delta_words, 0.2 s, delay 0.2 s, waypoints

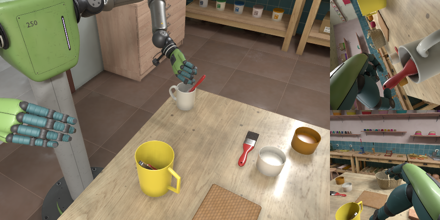R -220 381 421, 65 67 36, 74 -43 -53, 96, tips 15 -12 123, 21 106 124, 4 106 125, -13 107 122, -28 104 102. L 129 618 949, 89 43 -17, 20 -4 98, 25, tips 16 -20 106, 17 -74 108, 6 -44 74, -10 -40 66, -21 -39 60. Camera 768, 0 64 77, 100 0 0

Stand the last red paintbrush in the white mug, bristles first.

R right 0 L left 37 up 34 near 7 open 1t500500500i500500500m500500500l500500500
